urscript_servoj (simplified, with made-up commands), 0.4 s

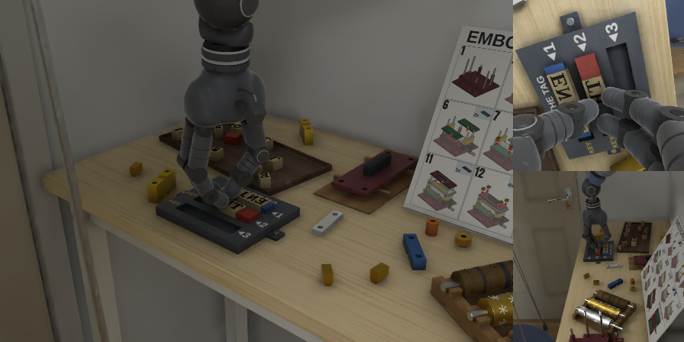R joints 64 36 -105 113 -64 -32 25, 536 -102 46, 5 7 -100, -72 69 1, 0, tips 0 -11 176, 15 12 178, -15 10 177. Torso joints 895. Base. Camera -155 -378 423, 86 28 -43, 31 -95 -2
servoj([1.1226, 0.6230, -1.8332, 1.9665, -1.1154, -0.5670, 0.4380])
rq_move(255)
set_thumb([0.000, -0.011, 0.176])
set_index([0.015, 0.012, 0.178])
set_middle([-0.015, 0.010, 0.177])
set_torso([0.895])
set_base([0.000, 0.000, 0.0000])

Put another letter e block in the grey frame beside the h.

servoj([1.1264, 0.6248, -1.8315, 1.9734, -1.1218, -0.5658, 0.4450])
rq_move(237)
set_thumb([0.000, -0.017, 0.177])
set_index([0.015, 0.016, 0.178])
set_middle([-0.015, 0.015, 0.178])
set_base([0.000, 0.000, 0.0001])
